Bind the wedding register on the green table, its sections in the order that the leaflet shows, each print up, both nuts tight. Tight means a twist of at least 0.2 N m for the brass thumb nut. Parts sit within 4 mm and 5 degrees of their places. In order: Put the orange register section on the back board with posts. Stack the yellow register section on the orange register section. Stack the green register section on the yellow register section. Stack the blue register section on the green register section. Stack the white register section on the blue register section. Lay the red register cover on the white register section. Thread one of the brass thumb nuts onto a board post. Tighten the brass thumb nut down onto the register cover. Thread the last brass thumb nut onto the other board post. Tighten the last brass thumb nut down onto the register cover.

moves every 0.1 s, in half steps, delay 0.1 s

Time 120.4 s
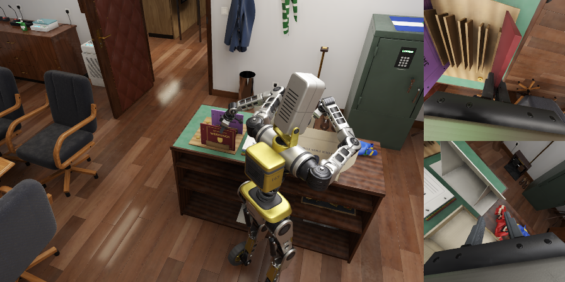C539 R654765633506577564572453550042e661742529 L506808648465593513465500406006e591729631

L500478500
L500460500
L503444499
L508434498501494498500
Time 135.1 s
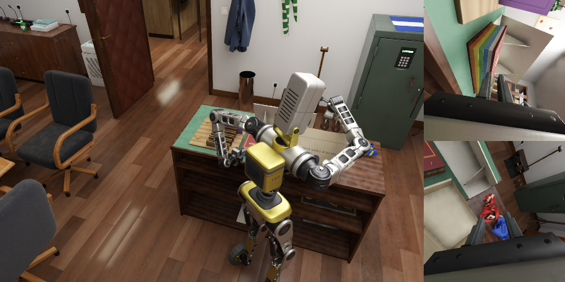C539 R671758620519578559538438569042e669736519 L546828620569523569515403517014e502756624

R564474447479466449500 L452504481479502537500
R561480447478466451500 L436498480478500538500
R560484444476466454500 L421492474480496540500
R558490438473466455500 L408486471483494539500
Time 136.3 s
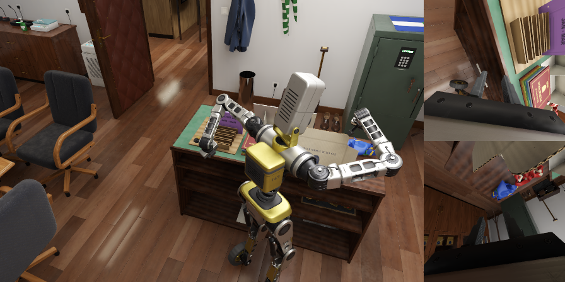C539 R702756570545579542427506568042e683728477 L485815601508586551576461553033e511741633

R493538405460454484500 L397464465488494535500
R486548408461456485500 L405466468490494532500
R479554410460458487500e492506431 L420470471491494528500
R478554419465462491500e489506442 L444478479494494520500
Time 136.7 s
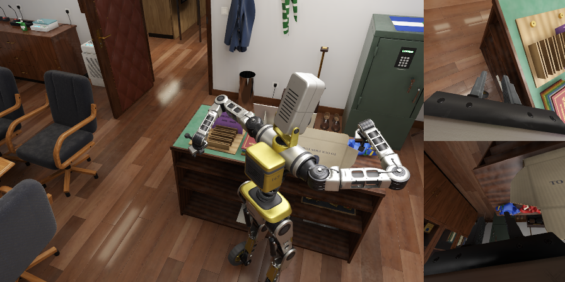C539 R699767549542585532411531533042e682730460 L465807594485589543580485558033e508741631

R479546435471468492500 L466486489496496512500
R486534456479478495500 L486494495498500506500
R493520475488488499500
R496510488494494501500
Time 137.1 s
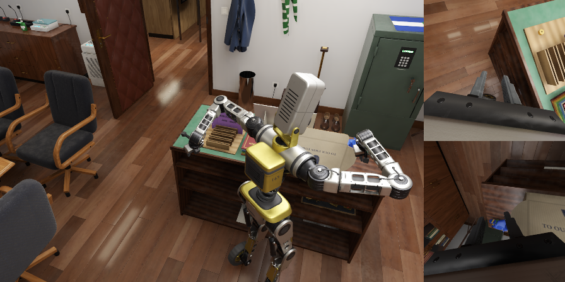C539 R695774538540588525408538511042e680731453 L460805592480589542580491559033e507742630

hold
hold
hold
B500500497
B498500489
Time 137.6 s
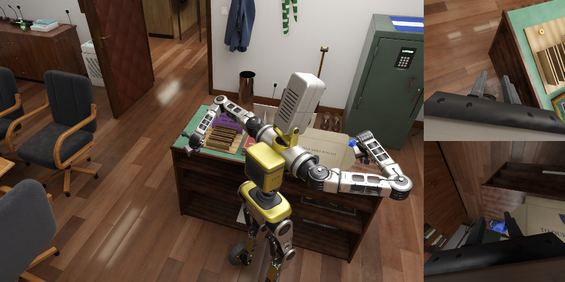C539 R695775538540588525408538511042e680731452 L461805592480589542580491559033e508742630

B496500477
L500500500 B494500465
R499498497 B492500454
L501500503 B491501445
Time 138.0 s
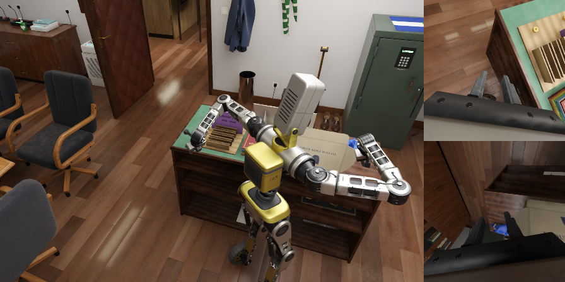C539 R695774526541588521409538518042e670731440 L466805600483589543585491552033e518742635

R499500497 B490501438
B488501432
B487501427
B488501425
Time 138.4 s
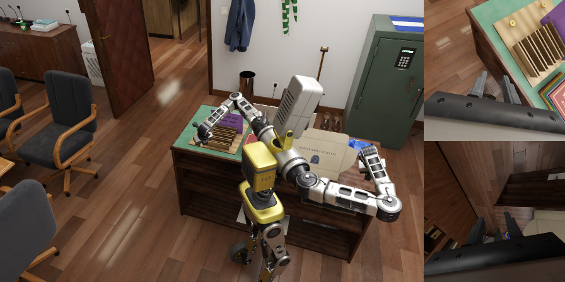C539 R689774495545588512416538538042e648731418 L482805620493589546594491532033e539741641

R500500500 L500500500 B488501425
B488501427
B488500430
B490500436
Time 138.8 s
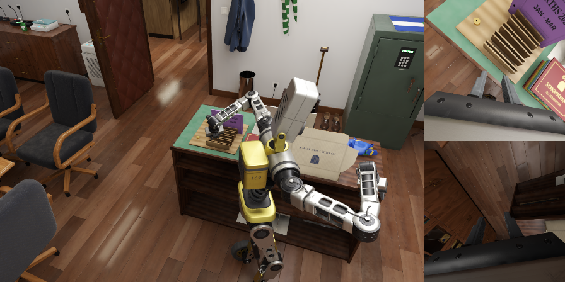C539 R676774466547588501427538556042e619731401 L503805634504589546599491509033e563741642

B491501444
B492501454
R501500503 B494500464
L498500499 B496500475
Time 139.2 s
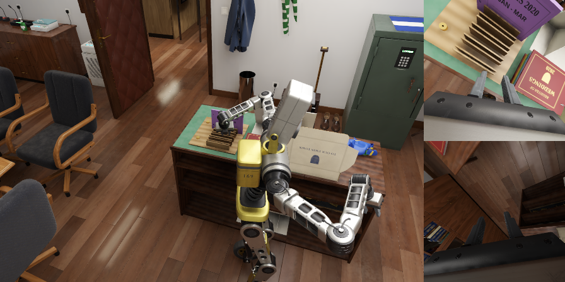C539 R664774449547588494436538566042e598731393 L518805641511589545599491495033e579741640

B498500486
R502500504 L497500501 B498500497
B494500503
B487500506
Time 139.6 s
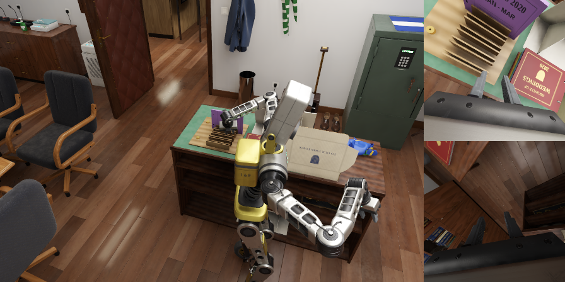C539 R662775447546588493437538568042e595731393 L520805642512589545599491492033e580742640

B479500508
B472499511
B466499513
B461500515
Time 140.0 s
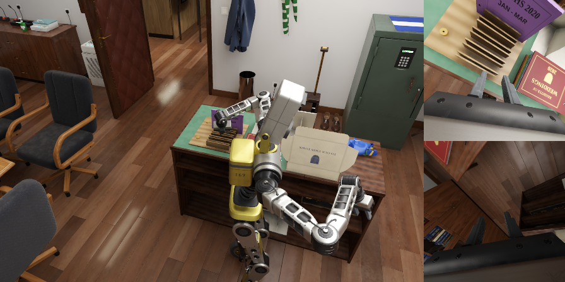C539 R652775453546588495435538566042e587731396 L503805642510589545599491496033e564742642

B456500518
B450499520
L498500499 B445498522
B441498524
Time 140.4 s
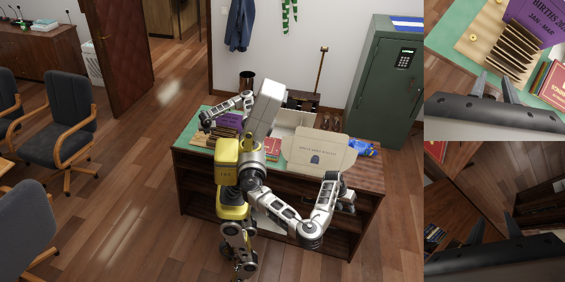C539 R634774462547588497431538562042e572731401 L474805642507589546600491502033e534742645

B438499525
B435499526
B433498528
B431498528
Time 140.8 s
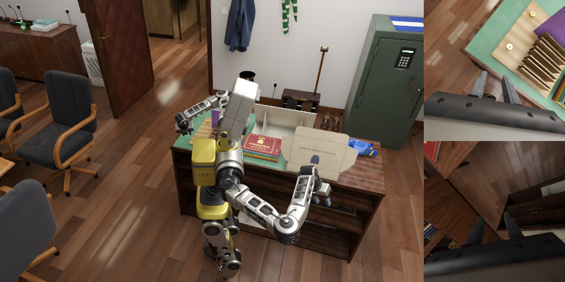C539 R613774471547588501427538557042e553731406 L440805639504589546599491509033e495742647

B430498528
B429498529
B430498529
R500500500 B431498528
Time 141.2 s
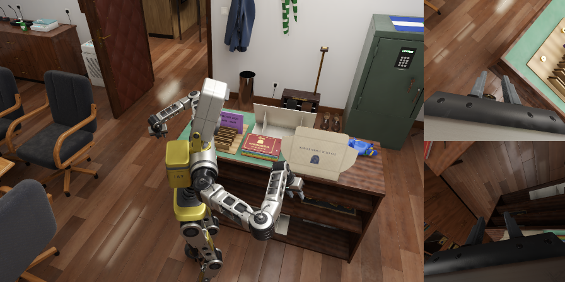C539 R581774481546588505422538549042e531731410 L393805631500589546598491519033e451742645

B433499527
B435499526
B438499525
B442498524
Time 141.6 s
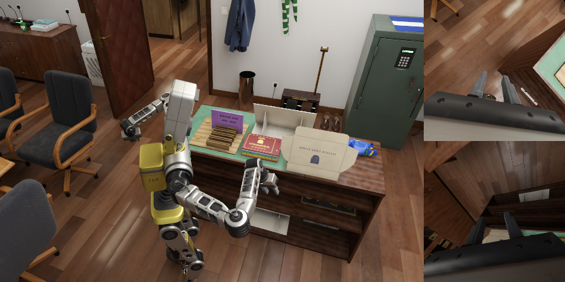C539 R555774487546588509418538542042e510731412 L354805621496589546596491527033e412742639

B446498522
B450499520
B455500518
R501500498 B462500516
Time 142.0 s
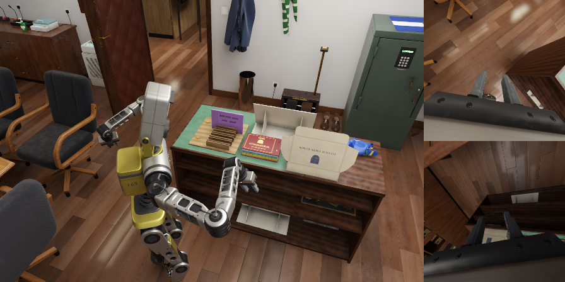C539 R536774489545588512416538538042e494731412 L329805611493589546594490532033e382742633

L502500501 B468500513
B474500510
B480500508
B487500506
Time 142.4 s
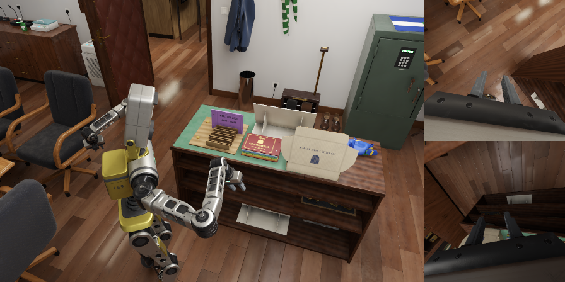C539 R523774490545588514414538534042e486731412 L310805605491589546593490536033e366742629

B494500503
hold
hold
hold
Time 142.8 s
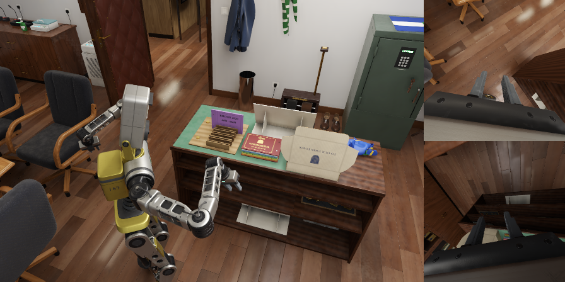C539 R522774491545588514414538534042e485731412 L309805604491589546593491536033e364742628

hold
hold
B502500504
B505500511
B507500519
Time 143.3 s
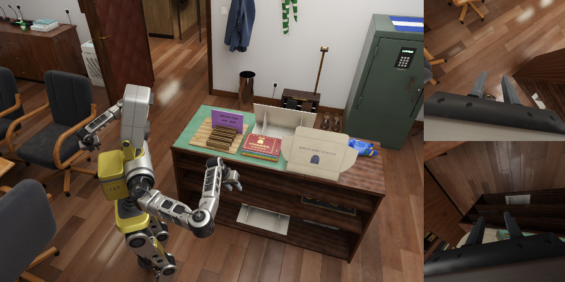C539 R522774492545588514414538533042e487731414 L308805603491589545592491537033e363742628

B509500525
L498500499 B512500531
R501500503 B515501537
B517501543
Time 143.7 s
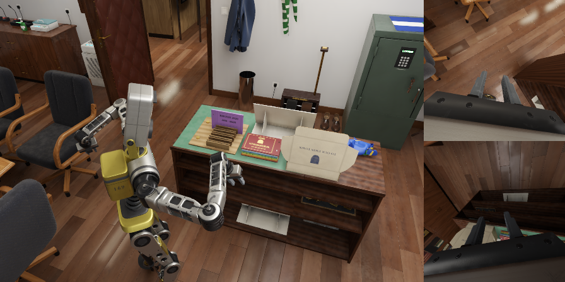C539 R527774504543588518411538526042e500731425 L304805597487589545589491545033e356742626

B519501549
B522501555
B524501560
L500500500 B525501564
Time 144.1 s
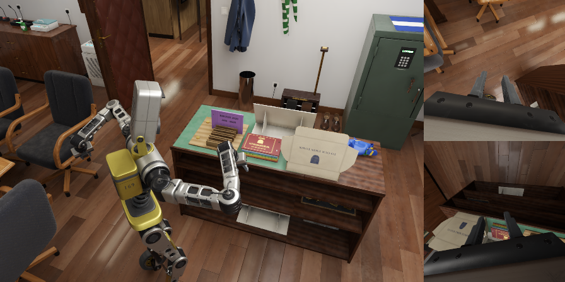C539 R533774529540588525408538511042e520731447 L299805585480589542581491558033e345742621

B526502568
B528502572
R499500502 B530502575
B531502577
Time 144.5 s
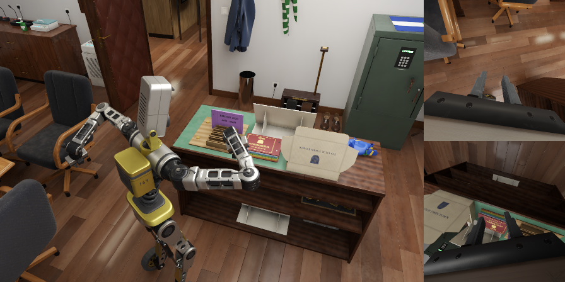C539 R535774568533588533408538488042e541731481 L294805564470589536564491576033e331742612

L500500500 B531502579
B532503581
B532503582
B532502582
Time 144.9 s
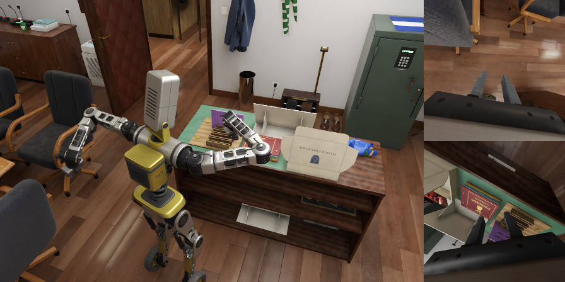C539 R527774607523588540414538466042e554731524 L295805543462589527543491590033e318742599

B532502582
B532502582
R499500502 B532503580
B531503578
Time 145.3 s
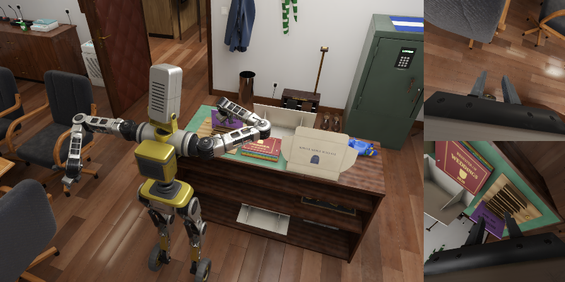C539 R512774638514588545424538448042e556731569 L300805525457589518522491597033e309742582

B530502576
B528502573
B527502569
B525501565
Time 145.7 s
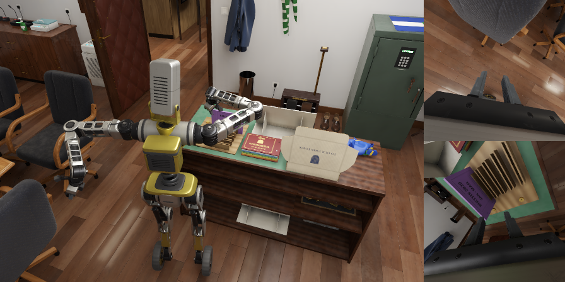C539 R490774667503588546438538432042e548731609 L309805508454589508499491600033e305742566

B524501561
B522501557
R501500498 B520501551
B518501545
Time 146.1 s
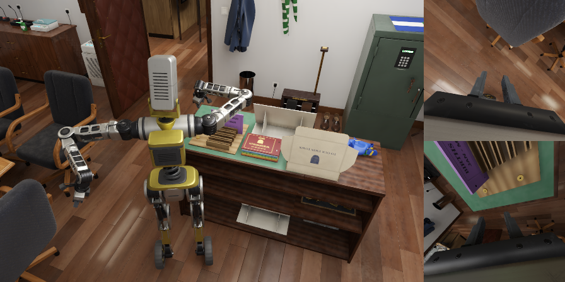C539 R465775687494588546453538420042e536731639 L320805494454589498479491597033e304742553

L500500500 B516501539
B513500534
L499500502 B510500527
R503498499 B508500520
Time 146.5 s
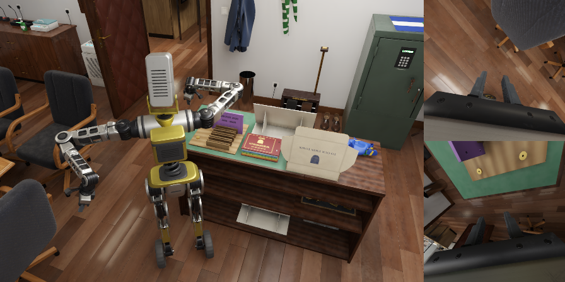C539 R451775695489588545461538416042e527731655 L326805489454589494469491595033e305742545

B505500513
L499500502 B503500507
hold
hold
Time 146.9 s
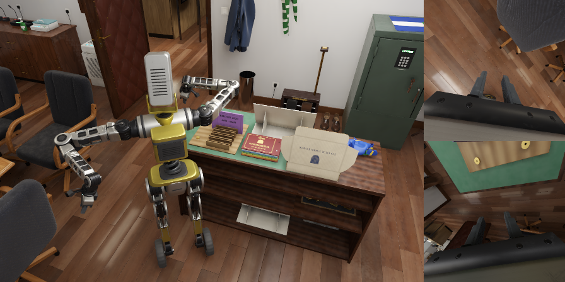C539 R447774698487588545464538415042e524731659 L328805488454589492466491594033e305742544

hold
hold
R502502501
R507510507498500499500
R514524515494498498500
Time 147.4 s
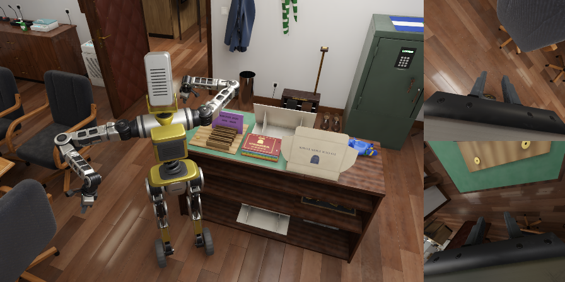C539 R447775698488589545464538415042e525732659 L328805488454589492466491594033e305742544

R526544530490498498500
R538562543485498497500
R547576552481496496500
R552582558478496497500
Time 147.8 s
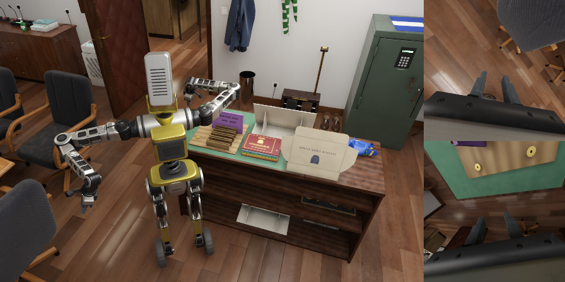C539 R457791709489594531467526409042e527737658 L328805488454589492466491594033e305742544

R553584564476496496500
R550584564477496494500
R549586563477498491500
R550586561477500491500
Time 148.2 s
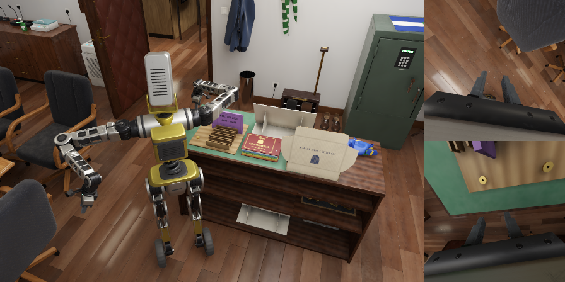C539 R468810723493599513470510405042e521744661 L328805488454589492466491594033e305742544

R548584553480502491500
R546580539482502490500
R541570518488500492500
R533560498493500495500
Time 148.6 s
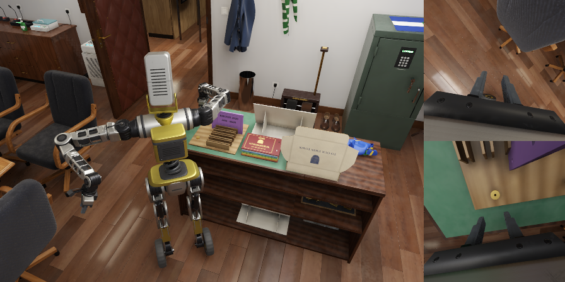C539 R477825730499600501470501405042e509752666 L328805488454589492466491594033e305742544

R524548483
R517538475
R512524479
R506514487
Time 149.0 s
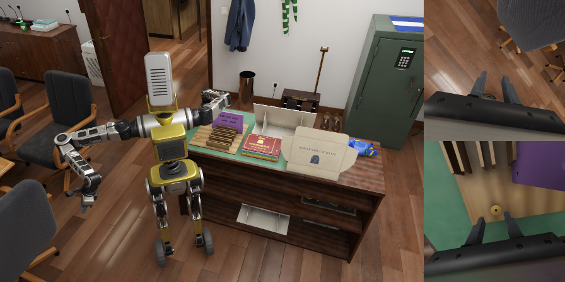C539 R482834725499600500469500405042e513755664 L328805488454589492466491594033e305742544

R503506495
R501502498
hold
hold
R498508499498500499500
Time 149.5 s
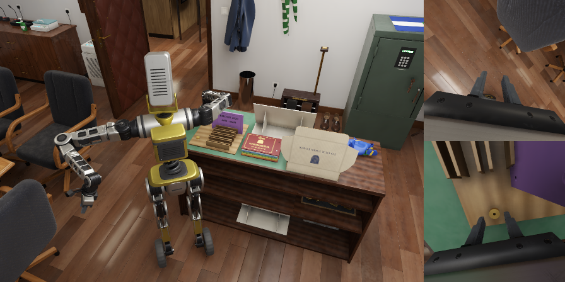C539 R482834724500600500469500405042e514756664 L328805488454589492466491594033e305742544

R498518499
R499530497
R499534497501502498500
R499528497
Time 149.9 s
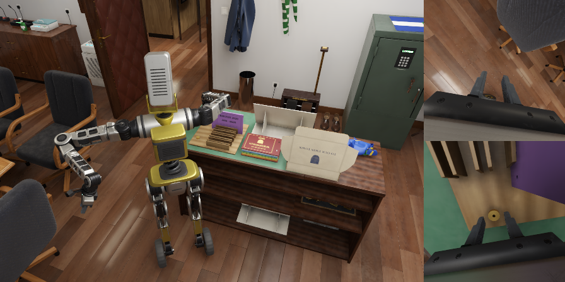C539 R482839724500600499469500405042e511759664 L328805488454589492466491594033e305742544

R500516500
R500508500
hold
hold
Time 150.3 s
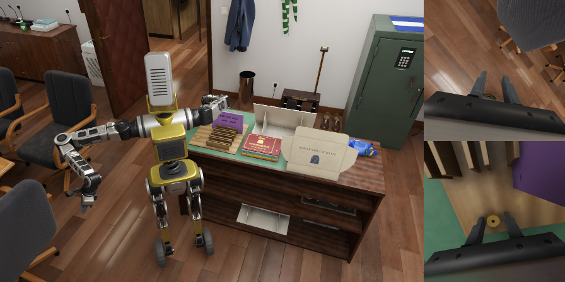C539 R482843724501600500469500405042e510760664 L328805488454589492466491594033e305742544

hold
R502500501500500500460
R502500501500500500460
R500500500500500500474
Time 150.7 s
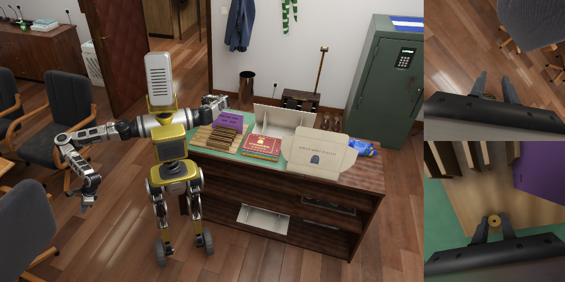C539 R482843724501600500469500405026e510760664 L328805488454589492466491594033e305742544

hold
R500496500
R500490500
R497478505
R492464512
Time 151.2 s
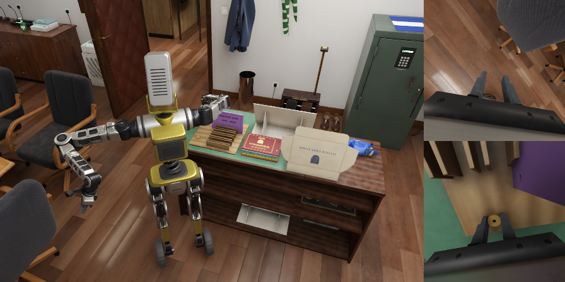C539 R482841724501600500469500405026e511759664 L328805488454589492466491594033e305742544

R488452521
R486440531500498500500
R490428532500496500500
R502414526502494501500e499456509
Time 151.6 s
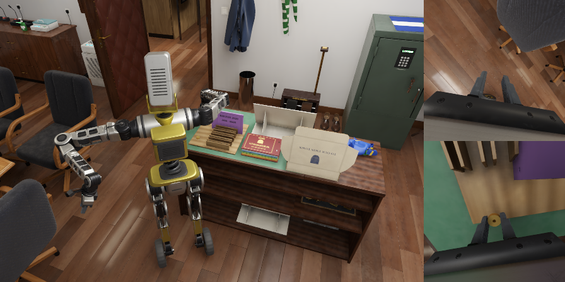C539 R479829730501600500470500405026e508753667 L328805488454589492466491594033e305742544

R521404515503490499500
R542400502504486501500
R558404487505484503500
R574412474505484503500
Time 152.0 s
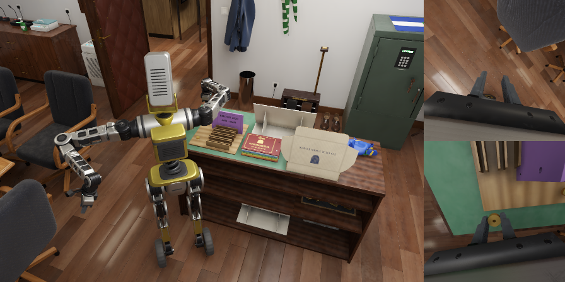C539 R488805731499600504480504402026e518743663 L328805488454589492466491594033e305742544

R582424459505482503500
R587436448505482503500
R588450437503482502500
R586460428501482503500
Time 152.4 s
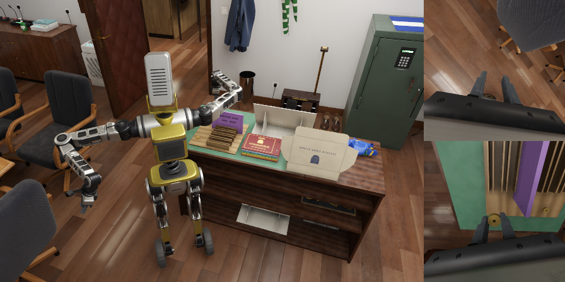C539 R506791720496600508493508401026e537738649 L328805488454589492466491594033e305742544

R586470421501482503500
R584480414501484503500
R581488408499484502500
R580494405498484503500
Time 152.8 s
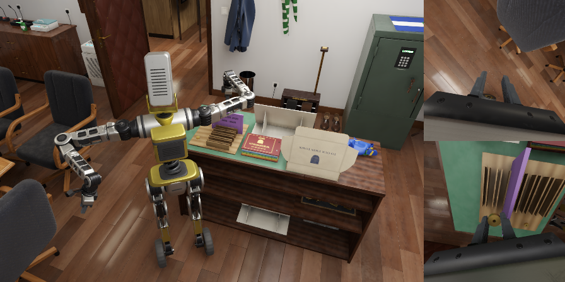C539 R525786701494599508506509401026e551739628 L328805488454589492466491594033e305742544

R578500405498484503500
R578506405497484501500
R579512406497484501500e516516404
R583518409497484501500e509520406
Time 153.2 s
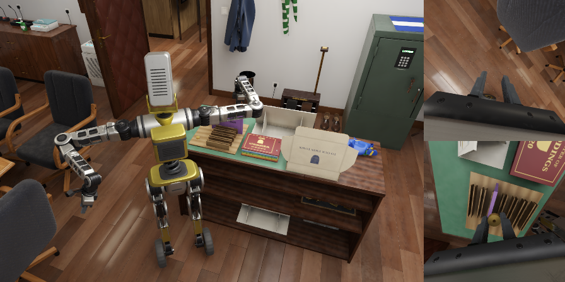C539 R540786682492599507517508402026e557742605 L328805488454589492466491594033e305742544

R585524413496486499500e503514415
R587530419497486498500e498508426
R592536427498486496500e494512438
R596540435498488496500
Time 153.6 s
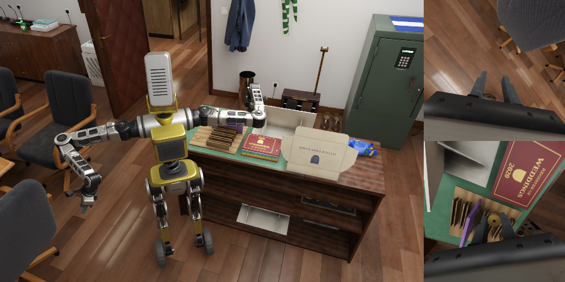C539 R559792663492600504528506404026e557745588 L328805488454589492466491594033e305741544

R600544443498488496500
R602550451499488494500
R602554461499488494500e501506503
R605558471497488493500e502508521
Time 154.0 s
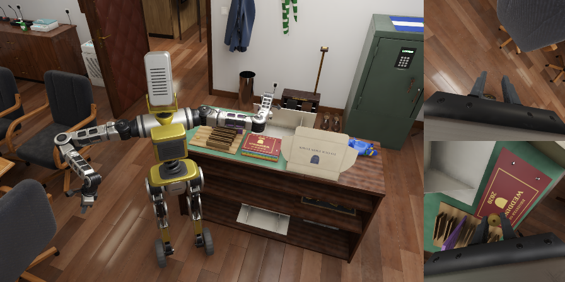C539 R581803651494600502537504407026e556746584 L328805488454589492466491594033e305741544

R601560480498490492500e505510538
R594562487498490492500
R576558492500492493500
R553548498500494493500
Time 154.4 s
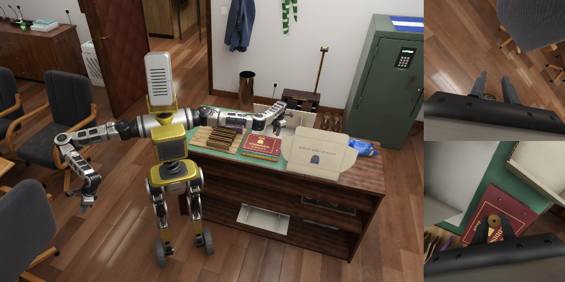C539 R603816646498600500544501410026e557748594 L328805488454589492466491594033e305742544

R530534502
R512520504
R503510502
hold
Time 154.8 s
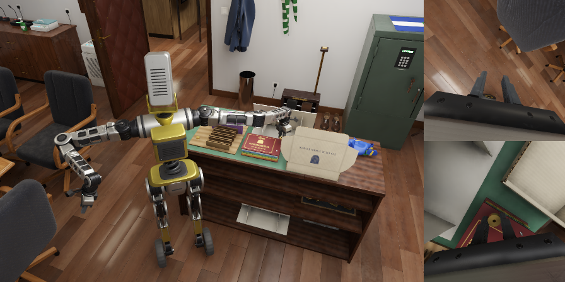C539 R609823646501600500546500411026e557749599 L328805488454589492466491594033e305742544

hold
R499500502
hold
R496502499
R491504496
